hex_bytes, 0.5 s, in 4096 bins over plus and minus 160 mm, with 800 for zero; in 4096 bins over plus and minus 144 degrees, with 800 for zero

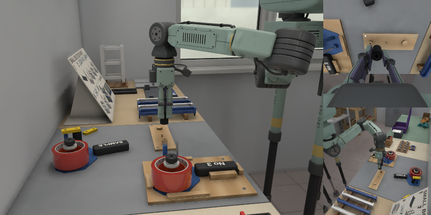R 6 290 886, 0 100 0, -14 -1 99, 25. Base. Camera 406, 0 30 95, 100 1 0

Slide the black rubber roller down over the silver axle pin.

7992296D98057FF807DDD800800800
